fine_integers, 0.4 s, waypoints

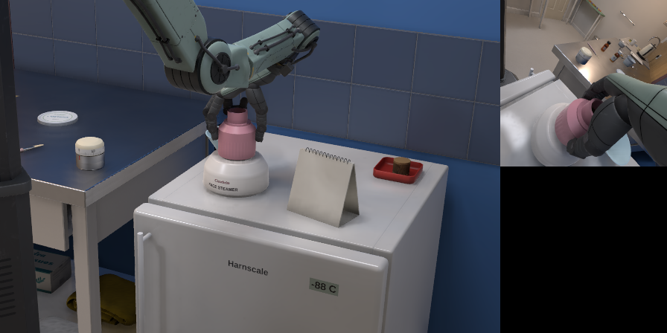R 496 329 128, 0 0 -100, -79 61 0, 76, tips 19 9 149, 31 103 150, 8 104 150, -13 48 78. Base. Camera -296 -1174 731, 45 81 -37, 88 -47 3
49635,32919,12831,-13894,28146,8,7553,1921,883,14867,3086,10322,14991,783,10371,14954,-1331,4835,7771,0,0,0

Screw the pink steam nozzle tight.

49651,32924,12614,-8151,30337,-20,5973,2225,5234,14066,2898,8094,14808,784,8240,14557,-1330,4835,7240,-1,-1,2
